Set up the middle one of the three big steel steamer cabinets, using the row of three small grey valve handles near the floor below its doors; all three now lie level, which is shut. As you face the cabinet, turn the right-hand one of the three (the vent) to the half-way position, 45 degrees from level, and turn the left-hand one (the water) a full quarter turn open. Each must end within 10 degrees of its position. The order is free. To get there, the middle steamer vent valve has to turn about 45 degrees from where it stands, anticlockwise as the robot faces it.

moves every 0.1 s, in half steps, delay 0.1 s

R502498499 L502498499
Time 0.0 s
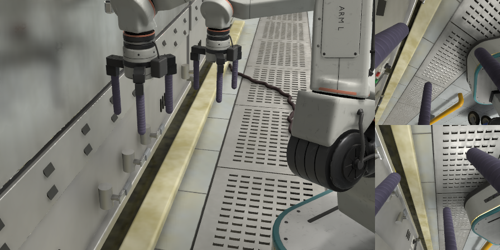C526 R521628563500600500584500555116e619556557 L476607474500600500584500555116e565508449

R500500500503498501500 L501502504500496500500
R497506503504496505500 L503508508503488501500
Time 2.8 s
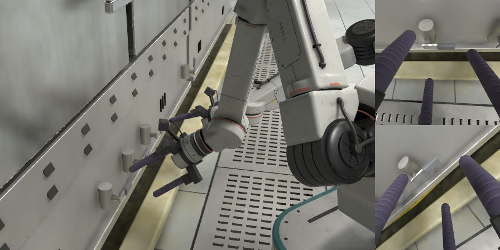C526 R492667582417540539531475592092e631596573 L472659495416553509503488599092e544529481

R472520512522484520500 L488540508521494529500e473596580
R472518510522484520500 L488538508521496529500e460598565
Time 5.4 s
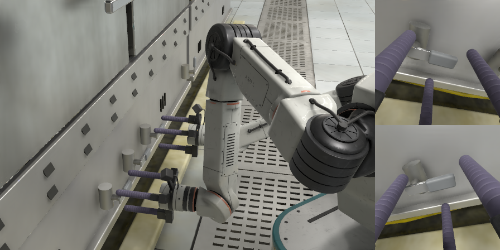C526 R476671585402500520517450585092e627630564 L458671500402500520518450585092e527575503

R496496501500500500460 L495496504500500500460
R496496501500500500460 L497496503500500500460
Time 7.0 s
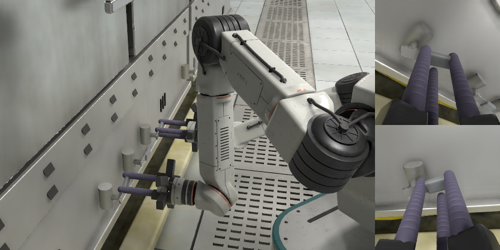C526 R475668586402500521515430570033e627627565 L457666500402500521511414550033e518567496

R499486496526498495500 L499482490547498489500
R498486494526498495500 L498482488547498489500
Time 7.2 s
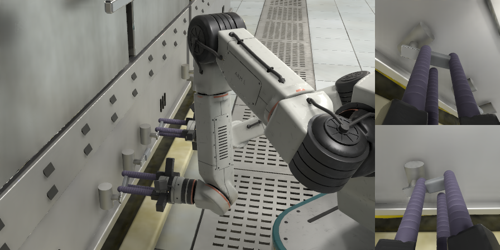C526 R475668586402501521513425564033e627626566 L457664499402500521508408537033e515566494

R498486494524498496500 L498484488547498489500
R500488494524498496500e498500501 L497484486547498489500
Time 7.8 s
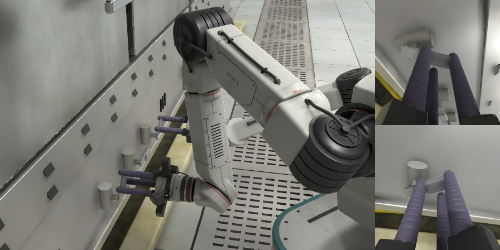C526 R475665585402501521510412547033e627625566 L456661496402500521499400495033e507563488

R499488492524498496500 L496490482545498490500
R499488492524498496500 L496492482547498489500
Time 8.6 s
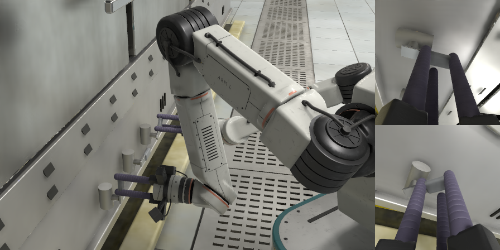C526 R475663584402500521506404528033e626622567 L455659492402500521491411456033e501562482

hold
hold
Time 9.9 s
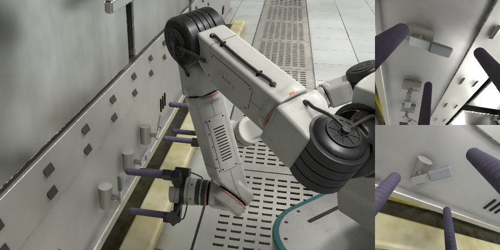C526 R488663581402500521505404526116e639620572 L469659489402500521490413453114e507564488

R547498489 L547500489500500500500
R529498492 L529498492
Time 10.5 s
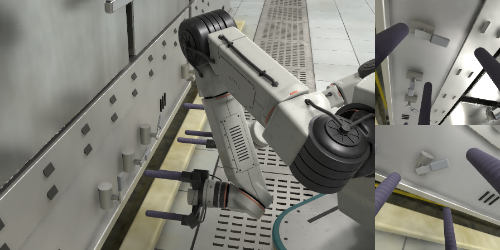C526 R495663579402500521505404526116e645619573 L476659487402500521490412453116e512566492

hold
hold
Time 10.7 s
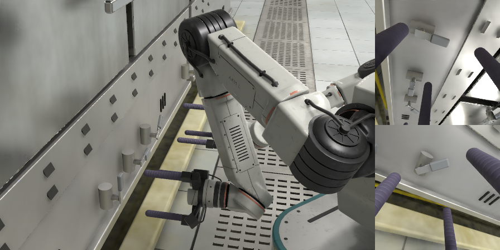C526 R495663579402500521505404526116e645619573 L476659487402500521490412453116e512566492

hold
hold
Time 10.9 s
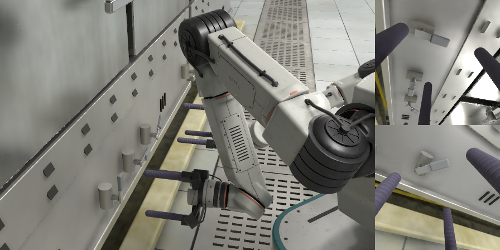C526 R495663579402500521505404526116e645619573 L476659487402500521490412453116e512566492

hold
hold
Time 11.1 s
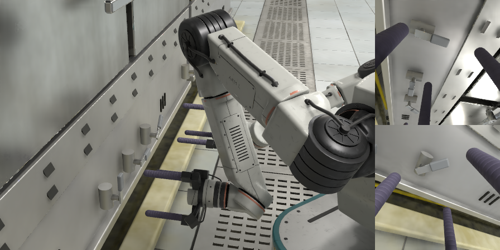C526 R495663579402500521505404526116e645619573 L476659487402500521490412453116e512566492

done
